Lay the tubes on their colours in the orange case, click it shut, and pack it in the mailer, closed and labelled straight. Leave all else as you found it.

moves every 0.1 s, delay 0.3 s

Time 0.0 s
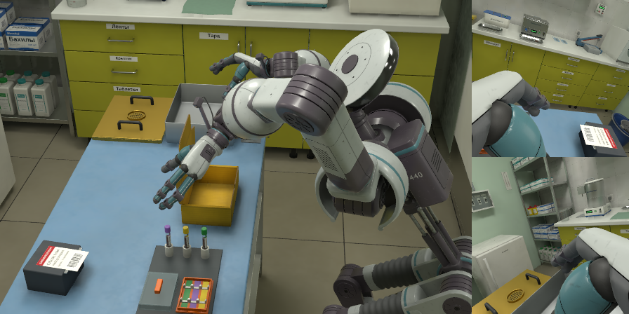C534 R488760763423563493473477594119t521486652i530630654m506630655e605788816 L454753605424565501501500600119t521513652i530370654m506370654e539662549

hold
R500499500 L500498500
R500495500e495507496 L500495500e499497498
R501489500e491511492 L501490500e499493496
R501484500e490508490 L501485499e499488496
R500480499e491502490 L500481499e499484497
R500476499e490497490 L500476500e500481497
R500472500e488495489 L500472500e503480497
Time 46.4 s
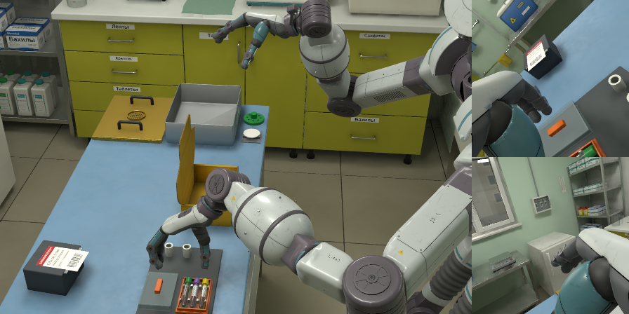C534 R498697687428563471447478582119t521486652i530630654m506630655e593761738 L463786566499599485599500490089t521495653i530384655m506389654e567733485

L484498495506500501500t500490500i500511500m500511500
Lt500491500i500511500m500511500
Lt500491500i500511500m500511500
Lt500492500i500511500m500511500
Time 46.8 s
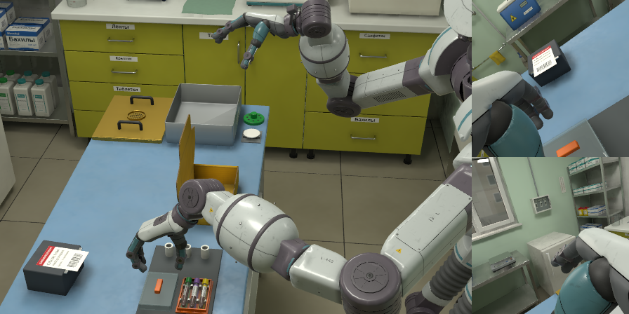C534 R498697687428563471447478582119t521486652i530630654m506630655e592761738 L451785563500600500600500491060t521481653i530397655m506404654e565733486

Lt500491500i500511500m500505500
L500505500t500492500i500511500m500504500
L501514501t500499500i500502500
L501522502i500501500m500501500
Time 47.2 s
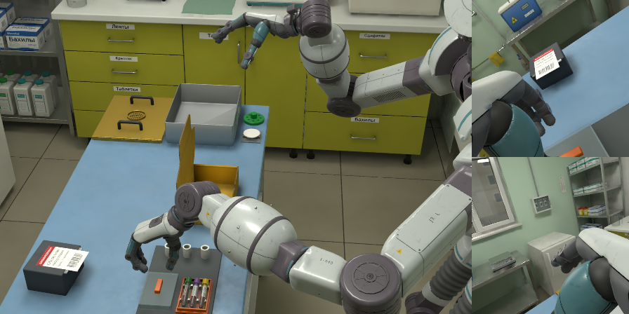C534 R498697687428563471447478582119t521486652i530630654m506630655e592761738 L451785563499600500600501491037t521471653i530411655m506417654e566734486

L501524502t500499500i500502500
L501523501500501500500t500498500i500502500
L501522501t501493499i500504499m500502499e501505502
L501517501t500498500i500502500m500501500
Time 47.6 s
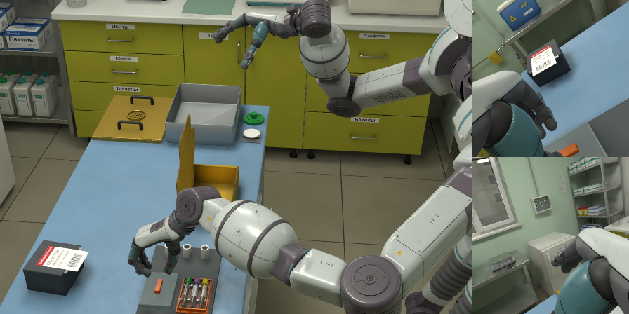C534 R498697687428563471447478582119t521486652i530630654m506630655e592761738 L451792564499600500600501491032t521469653i530416655m506418654e566737487

L500509501t500498500i500502500
Lt500495499i500504499m500501500
L500500499t500500501i500499500m500499500
Lt500501500i500499500
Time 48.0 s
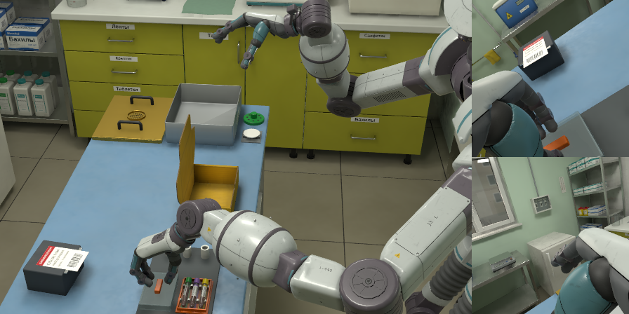C534 R498697687428563471447478582119t521486652i530630654m506630655e593761738 L451799564500600500599500490025t522465653i530419654m506419654e567739488

hold
hold
L500502500
L500504500
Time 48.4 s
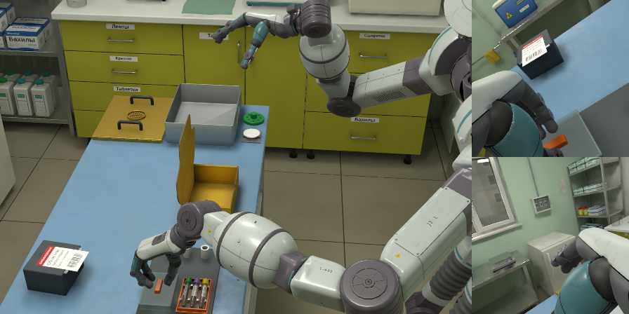C534 R498697687428563471447478582119t521486652i530630654m506630655e593761738 L451799564500600500599500490025t521465653i530419654m506418654e567739488

L500506500
L500506500
L500506500
L500505500
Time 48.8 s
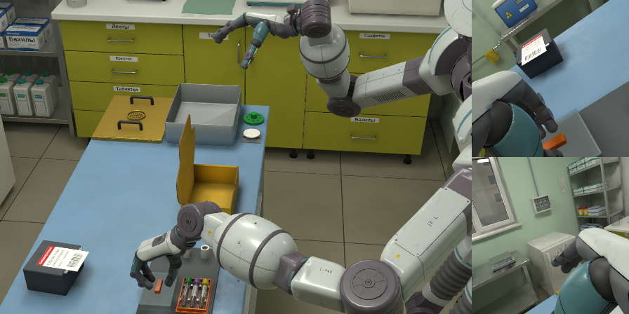C534 R498697687428563471447478582119t521486652i530630654m506630655e593761738 L451800564500600500599500490026t521465653i530419654m506418654e567739488

L500500500
hold
hold
hold
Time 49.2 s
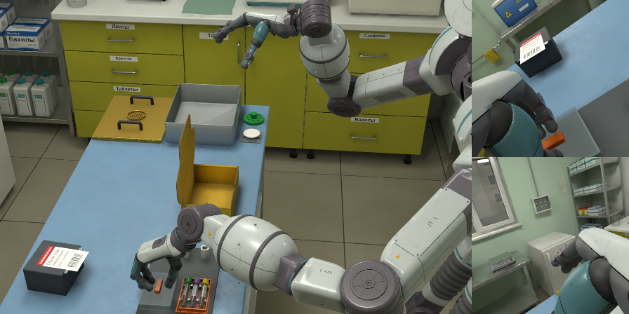C534 R499697687428563471447478582119t521486652i530630654m506630655e593761738 L451801564500600500599500490025t521465653i530419654m506418654e567740488

hold
Lt500501501
Lt500500501m500501500
Lt500496500i500504500m500504500
Lt500494500
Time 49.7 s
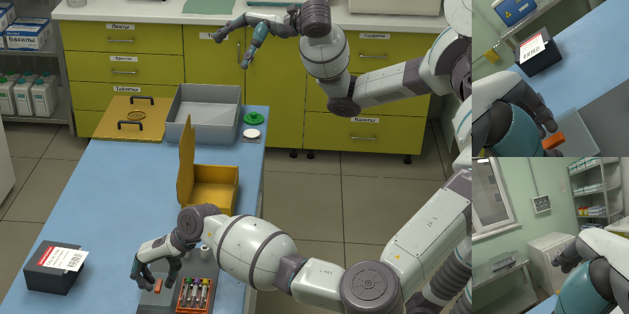C534 R498697687428563471447478582119t521486652i530630654m506630655e593761738 L451801564500600500599500490026t521465653i530419654m506418654e567740488

Lm500504500
Lt500495500i500504500m500505500
Lt500495499i500504500
Lt500494500i500499500m500499500
hold
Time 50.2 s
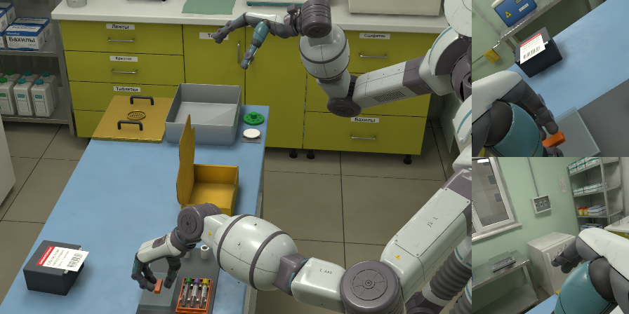C534 R498697687428563471447478582119t521486652i530630654m506630655e593761738 L451801564500600500599500490018t521461654i530423654m506423654e567740488

Lt500497499i500502499m500502499
Lt501489496i500510498m500506499
Lt502482493i500515496m500509498
Lt502479492i500514495m500508497
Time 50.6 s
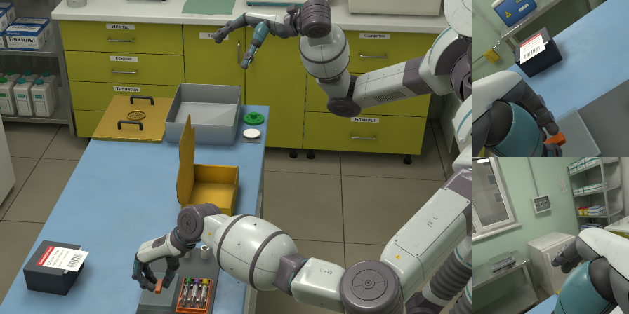C534 R499697687428563471447478582119t521486652i530630654m506630655e593761738 L451801564500600500599500490012t521456654i530423654m506423654e567740488

Lt502478492i499514495m500508497
hold
hold
L500487500
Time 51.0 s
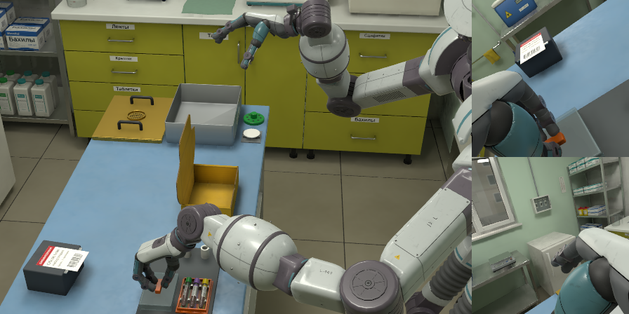C534 R498697687428563471447478582119t521486652i530630654m506630655e593761738 L451801564500600500599500490008t521455653i529427654m506426654e567740488

L503474500
L516473498
L533487496
L543497494500500499500e523495474
